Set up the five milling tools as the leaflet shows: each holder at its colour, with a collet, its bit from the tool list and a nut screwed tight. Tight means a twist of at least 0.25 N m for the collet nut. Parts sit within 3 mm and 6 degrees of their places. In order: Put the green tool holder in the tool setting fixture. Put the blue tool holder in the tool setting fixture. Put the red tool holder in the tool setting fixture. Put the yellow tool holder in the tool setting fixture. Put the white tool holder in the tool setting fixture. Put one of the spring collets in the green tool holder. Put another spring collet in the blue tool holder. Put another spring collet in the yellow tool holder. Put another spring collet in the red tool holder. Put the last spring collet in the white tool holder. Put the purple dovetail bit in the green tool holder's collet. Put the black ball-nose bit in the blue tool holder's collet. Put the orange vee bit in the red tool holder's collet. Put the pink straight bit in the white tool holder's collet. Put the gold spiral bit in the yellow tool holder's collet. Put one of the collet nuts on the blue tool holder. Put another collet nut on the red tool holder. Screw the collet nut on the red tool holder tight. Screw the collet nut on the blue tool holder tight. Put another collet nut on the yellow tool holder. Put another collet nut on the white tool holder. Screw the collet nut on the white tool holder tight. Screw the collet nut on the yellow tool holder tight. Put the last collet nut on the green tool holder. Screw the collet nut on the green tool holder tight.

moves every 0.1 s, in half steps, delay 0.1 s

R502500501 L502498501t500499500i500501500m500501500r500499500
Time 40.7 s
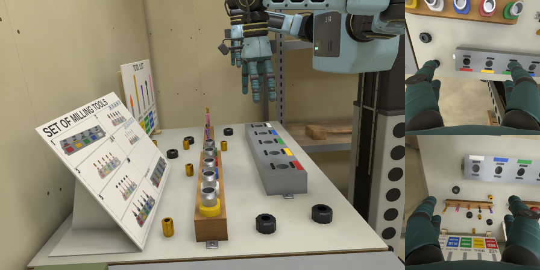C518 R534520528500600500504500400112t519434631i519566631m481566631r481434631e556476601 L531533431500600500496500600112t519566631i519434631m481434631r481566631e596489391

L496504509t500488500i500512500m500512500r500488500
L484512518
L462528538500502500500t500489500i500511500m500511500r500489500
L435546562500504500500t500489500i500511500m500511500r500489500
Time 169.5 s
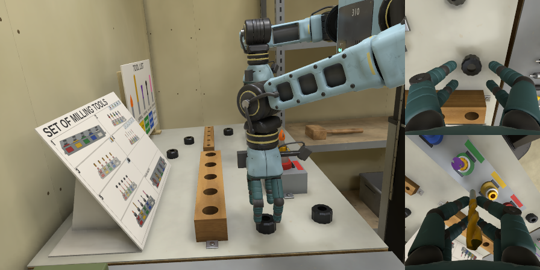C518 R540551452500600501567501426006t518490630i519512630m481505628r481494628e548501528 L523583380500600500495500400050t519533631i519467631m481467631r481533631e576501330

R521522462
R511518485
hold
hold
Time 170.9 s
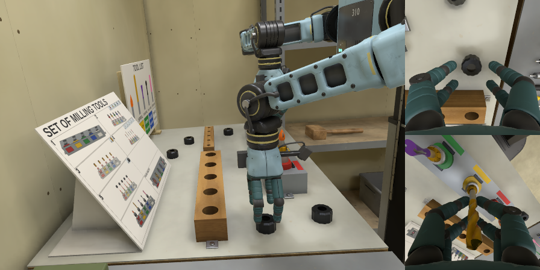C518 R542554447500600500567500426006t518490630i519512630m481505628r481494628e547502524 L523583380500600500495500400050t519533631i519467631m481467631r481533631e576501330

R499504502
R501508504
R503510503
R502512501
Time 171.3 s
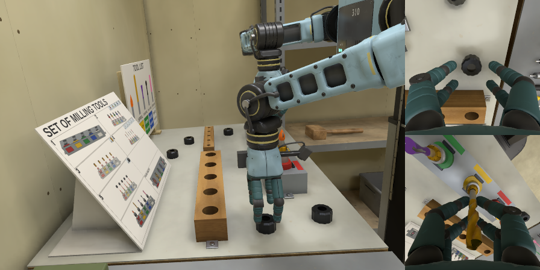C518 R542555448500600500567500426006t518490630i519512630m481505628r481494628e547502524 L523583380500600500495500400050t519533631i519467631m481467631r481533631e576501330

R502514501
R502516501
R503520503
R501524504
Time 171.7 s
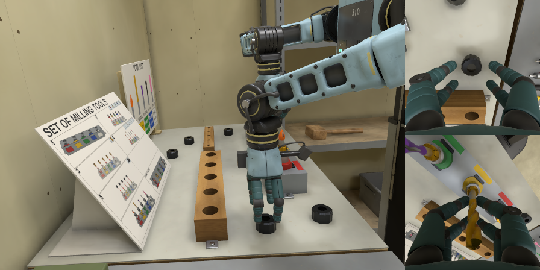C518 R542558448500600500567500426006t518490630i519512630m481505628r481494628e547504524 L523583380500600500495500400050t519533631i519467631m481467631r481533631e576501330

R501526504
R501526504
R503522503
R503516503
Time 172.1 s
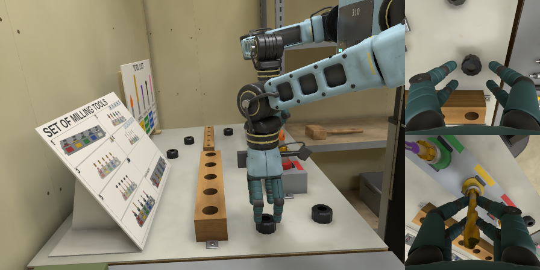C518 R542563448500600500567500426006t518490630i519512630m481505628r481494628e547506524 L523583380500600500495500400050t519533631i519467631m481467631r481533631e576501330

R500510502
R500506502
hold
hold
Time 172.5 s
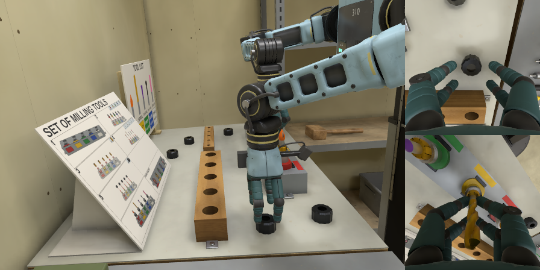C518 R542564448500600500567500426006t518490630i519512630m481505628r481494628e547507524 L523583380500600500495500400050t519533631i519467631m481467631r481533631e576501330

R503500503
hold
hold
Rt500505498i500491496m500494497r500506497 L502498501500496500500
R503500503500502500500t501500500i500499500m500501500r500501500 L502498501500494500500
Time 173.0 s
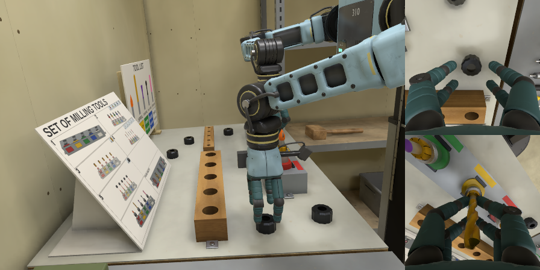C518 R542564448500600500567500426006t518490630i519512630m481505628r481494628e547507524 L523583380500600500495500400050t519533631i519467631m481467631r481533631e576501330

Rt500498500i500502500m500502500r500498500 L502496501500488500500
R502496501t500496500i500504500m500504500r500496500 L502494501500482500500
R502482501t500489500i500511500m500512501r500488501 L502494501500474500500
R500462502500498500500t500479500i500522500m500523502r500477502 L500494502500468500500
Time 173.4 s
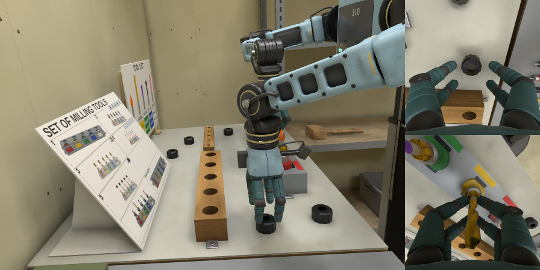C518 R542564448500600500566500425017t519484630i519517630m481511629r481489629e547507524 L523582380500600500505500400050t519533631i519467631m481467631r481533631e576501330

R501426504500496500500t500482501i500516501m500521502r500478502 L500492502500460500500
R500394506500496500500m500515501 L501492504500454502500
R495366514500494500500 L503492503500448502500
R489352523500494500500m500504500r500496500 L503492503500446500500
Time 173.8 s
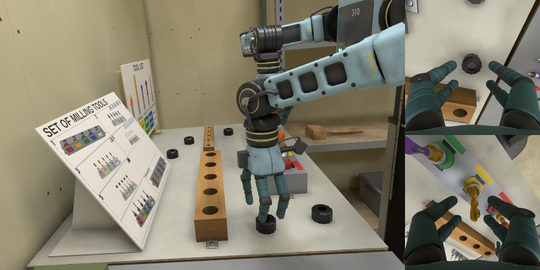C518 R542551448500600500568500427050t519467631i519533631m481530631r481469631e547500525 L523581380500600500527500404050t519533631i519467631m481467631r481533631e576502330

R482356542502494500500e507418527 L502492501500444500500
R473372558502494500500e516412537 L502494501500444500500
R462408580502494500500e525424560 L502498501498444500500e496494499
R452446597500492500500e535450574 L502502501500446500500
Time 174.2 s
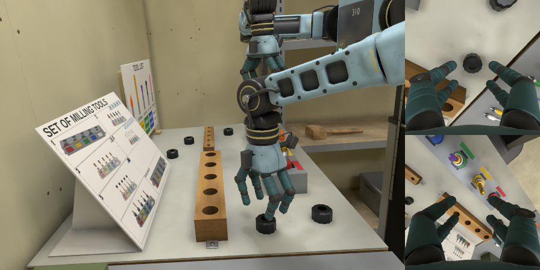C518 R538527456500600500570500429050t519466631i519533631m481533631r481467631e549486532 L523581380500600500558500418050t519533631i519467631m481467631r481533631e576502330

R442492614500492500500e540486587 L500504502500446500500
R437526627500492500500e543518588 L502506501500446500500
R442550636502492500500e550532591 L500504502500450500500
R447562641502490500500 L502504501500456500500
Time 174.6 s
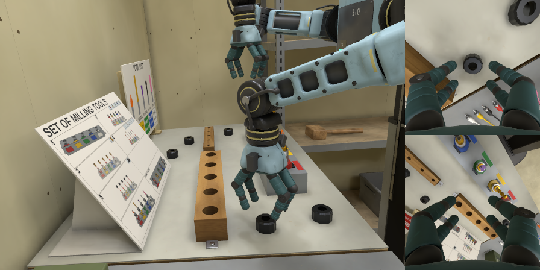C518 R526527478500600499574499433051t519466631i519533631m481533631r481467631e557487547 L523582380500600500583500444050t519533631i519467631m481467631r481533631e576501330

R456568643502490501500 L502504501500462500500
R464570645502490501500 L502504501500468500500
R476568648502490501500 L502502501500474500500
R484568650502492501500 L502502501498478500500
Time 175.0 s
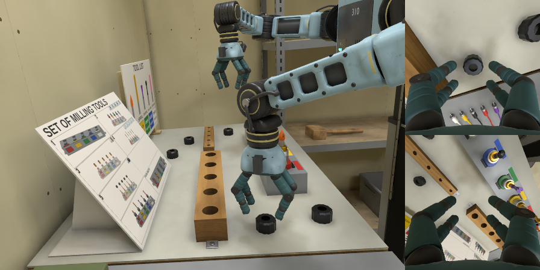C518 R520538499500600499578499437051t519466631i519533631m481533631r481467631e568493561 L523582380500600500592500461050t519533631i519467631m481467631r481533631e576501330

R495570652502492501500 L502502500498484500500
R503572650502492501500
R508576646502492500500 L502500500500496502500
R511584640502492500500
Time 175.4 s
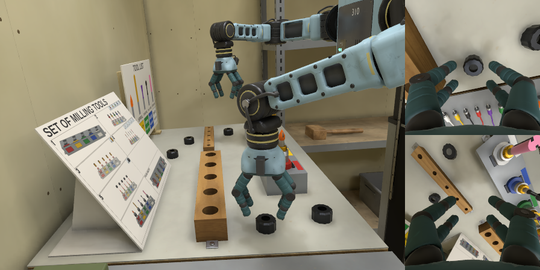C518 R519551528500600499581499442051t519466631i519533631m481533631r481467631e583497571 L523583380500600500595500470050t519533631i519467631m481467631r481533631e576502330

R511600627502492500500
R511614611502492501500
R508618581
R505610554502496501500
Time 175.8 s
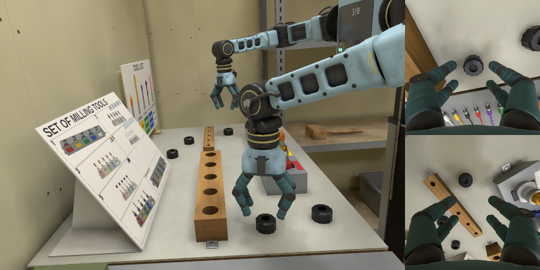C518 R520570548501600499584499445051t519466631i519533631m481533631r481467631e591501574 L523583380499600500595501470050t519533631i519467631m481467631r481533631e576502330

R505588528
R503560512
R503534503
hold
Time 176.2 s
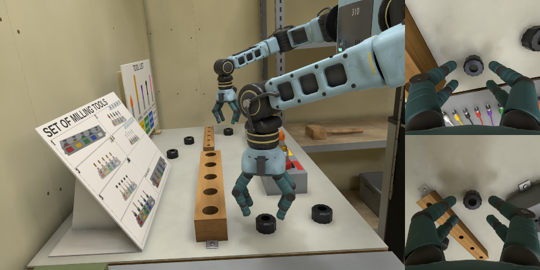C518 R521581551501600500584499446051t519466631i519533631m481533631r481467631e590504573 L523583380499600500595500470050t519533631i519467631m481467631r481533631e576502330

hold
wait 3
R501498498
hold
R501498496
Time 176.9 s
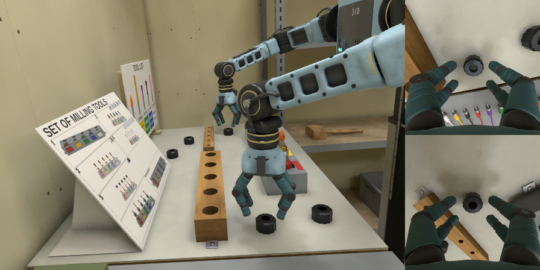C518 R521582551500600500584500446051t519466631i519533631m481533631r481467631e590504573 L523583380500600500595500470050t519533631i519467631m481467631r481533631e576502330

hold
hold
hold
R502508500t500505500i500495500m500495501r500505501 L504508501t500495500i500505500m500505500r500495500
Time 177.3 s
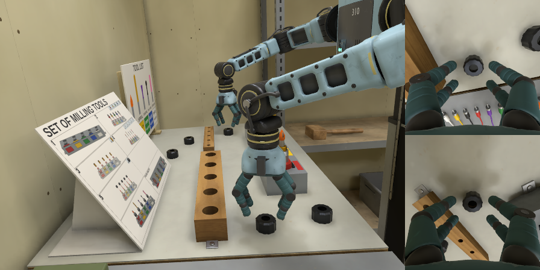C518 R520582551500600500584500446051t519466631i519533631m481533631r481467631e590504573 L523583380500600500595500470050t519533631i519467631m481467631r481533631e576502330

R501518498 L504516501
R501528498t500505500i500495500m500495500r500505500 L504528501i500505500
R500534498499498502500t500505500i500495500m500495500r500505500 L504532501t500496500i500505500m500505500r500496500
R500532498t500505500i500495500m500495500r500506500e491502496 L502530501500498500500t500496500i500505500r500496500
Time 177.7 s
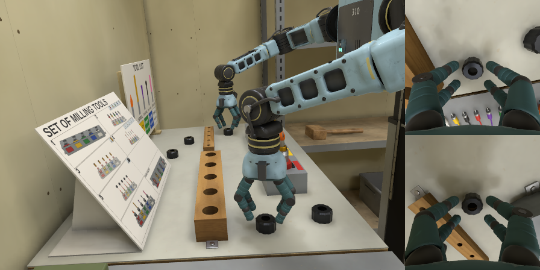C518 R520588551500600500585500447038t519473631i519527631m481527631r481473631e589506572 L524588380500600500595500470038t519527631i519473631m481472631r481527631e575503331

R502526500t500506500i500495500m500495500 L504524501t500496500i500505500m500504500r500496500
R502514500t500506500i500495500m500495500r500506500 L502514500500500500500t500496500i500505500m500504500r500496500
Rt500506500i500495500m500495500r500506500 Lt500496500i500505500m500504500r500496500
Rt500506500i500495500m500495500r500506500 Lt500496500i500505500m500504500r500496500
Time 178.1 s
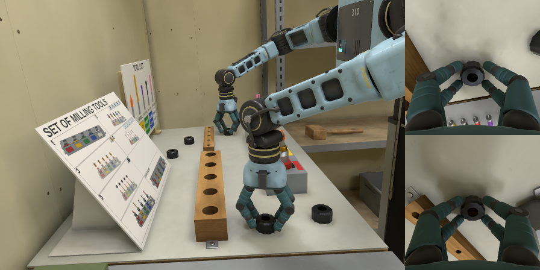C518 R520590551500600500585500447025t519480631i519522631m481521631r481480631e588506572 L524590380500600500595500470028t519522631i519479631m481477631r481523631e574504331

Rt500501500i500495500m500495500r500506500 L502500500t500496500i500505500m500504500r500496500
Rt500502500i500499500m500499500r500501500 Lt500496500i500505500m500504500r500496500
Rt500513495i500482493m500482493r500518493 Lt500501500i500499500m500504500r500496500
Rt500524489i500467483m500467483r500533482 Lt500491497i500517494m500516495r500484495
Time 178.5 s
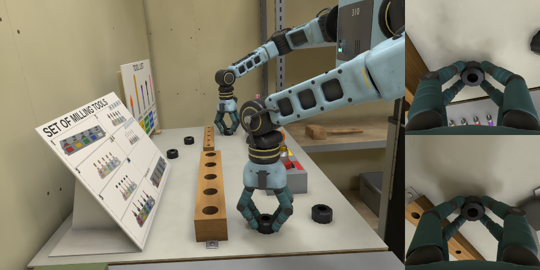C518 R520590551500600500585500447021t519482631i519519631m481519631r481482631e588506572 L524590380500600500595500470023t519520631i519481631m481479631r481521631e574504331

R502496500i500467482m500467482r500532482 L502498500t500479491i500533482m500532484r500468484
R502480500 L502484500t500477490i500535480m500533482r500466482
R504458499500498500500t499519491m500469483 L503464503500498500500t499482491i500530483m500528485r500469483
R505422495500486500500i500469483 L511438518500482500500t499483493
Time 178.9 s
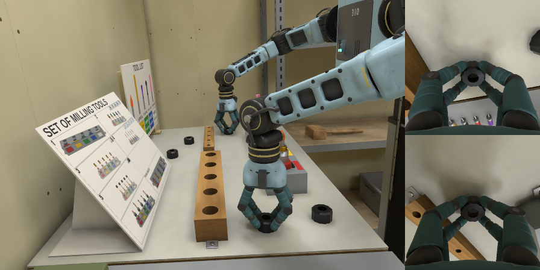C518 R520586551500600500585500448017t520485630i519518630m481517631r481484631e589505573 L524587381500600500596500471016t520516629i519484630m481484630r481518630e575504331

R508390490500470500500 L518418537500464500500
R515372478502450500500t498521490i500465480m500465480r500534480 L526412553500442500500t499481491i500534480m500531482r500466480
R522368464502436500500t498524487i500462476m500462476r500538475 L531414566500426500500t499478489i500537476m500535478r500463476
R532376447500426500500t498526485i500459472m500459472r500541471 L535424574500414500500t499475486i500540472m500538474r500460472
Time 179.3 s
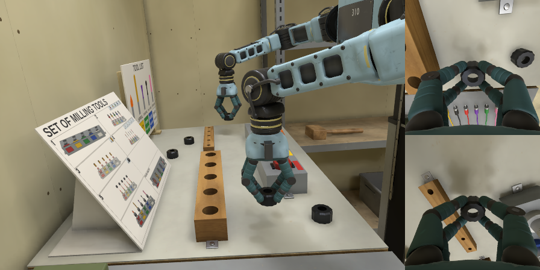C518 R523565546499600500597501474016t520485630i519518630m481517630r481484630e593500575 L528572390500600499600500506015t520516629i519484630m481484630r481518630e575501331

R541388432500422498500 L536430578502408500500t498476487e466488519
R549408415500418498500 L537436579501406498500r500461473e457488525
R554426404501418498500t499525486r500540472 L536438578502406500500t498477488e454486530
R560444394500416498500 L536440578500406500500e449484534
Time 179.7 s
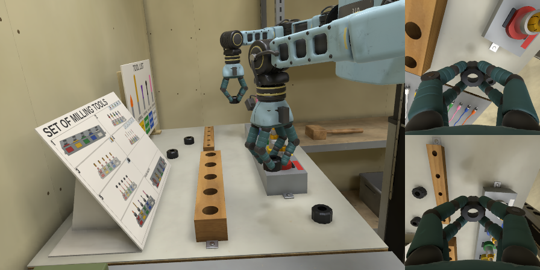C518 R531550532499600501598501522016t520486629i519517630m481517630r481484630e595496575 L534561404500600500582500558015t520515629i519484630m481484630r481517630e568499334

R564458387500418498500 L537438579500406500500
R567468382500420498500 L539438581500410500500
R569472381500426498500e448492482 L540440583502416500500
R565484389500438498500e441490478 L536452576502430500500
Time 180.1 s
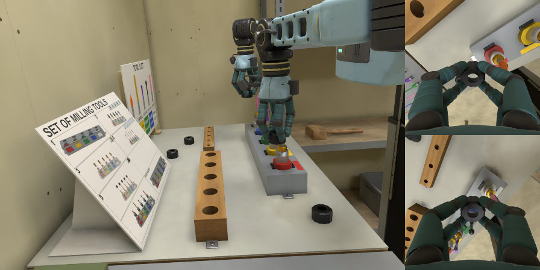C518 R540545514499600501581500559015t520486629i519517630m481517630r481484630e589496573 L540552416500600499547501589015t520515629i519484630m481484630r481517630e559496342

R556496403500452498500 L531468566502448500500
R541512432498468499500 L524490546500466500500
R525520459498480499500 L515508527500480498500
R514518480 L509512512
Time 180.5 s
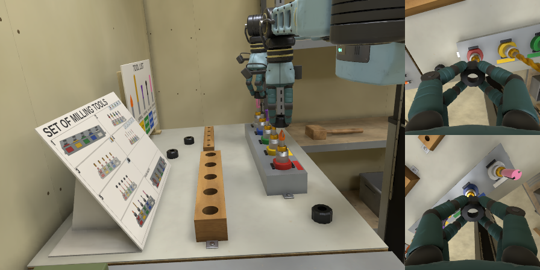C518 R548546501500600500565500576015t520486629i519517630m481517630r481484630e581496570 L544549425500600499522501597015t520515629i519484630m481484630r481517630e552495349

L505506505502496500500
hold
Rt497524487i501459472m501459471r501540471
R502498500
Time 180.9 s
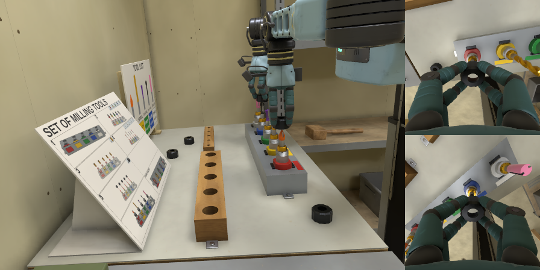C518 R548547500500600500564500577015t520486629i519517630m481517630r481484630e580496569 L544550426500600500521500598015t520515629i519484630m481484630r481517630e552496350

Ri501459472m501460471r501540471
R500500500i501459472m501459471r501540471 L501502498
R498506499i501459472m501459471r501540471 L503506497
R497512497i501459472m501459471r501540471 L505514497
R499520496i501459472m501459471r501540471 L505520497
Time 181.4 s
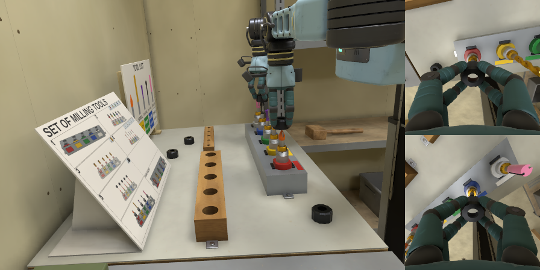C518 R548548500500600500564500577015t520486629i519517630m481517630r481484630e580497569 L544551425500600500521500598015t520515629i519484630m481484630r481517630e552496349

R501522498i501459472m501459471r501540471 L505522497
R502522500i501459472m501459471r501540471 L504522499t498478489i501540472m501538474r501460473
R502520500i501459472m501459471r501540471 L502520500
R502518500t498524488i501459472m501459471r501540471 L502520500
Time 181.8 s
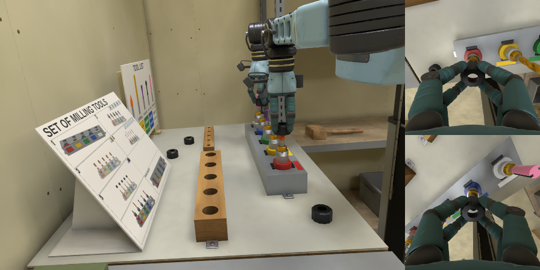C518 R547552500500600500564500577015t520486629i519517630m481517630r481484630e580498569 L545555425500600500521500598015t520515629i519484630m481484630r481517630e552498349

R502518500i502459472m501459471r501540471 L502518500
R502518500i502459472m502459471r502540471 L502518500
R504514499i502459472m502459471r502540471 L502514500i501540472m501538474r501460473
R502508500i502459472m502459471r502540471 Li501540472m501538474r501460473
